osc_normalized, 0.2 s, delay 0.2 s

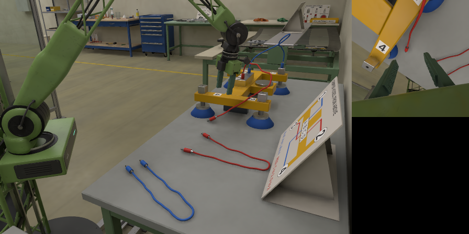R 839 40 164, -8 12 -99, 24 -96 -14, 64. Base. Camera 413 -1002 533, 18 90 -40, 98 -21 -4

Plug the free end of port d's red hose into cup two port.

[-0.054, -0.016, -0.146, 0.125, 0.016, 0.017, -0.24, 0.000, 0.000, 0.000]
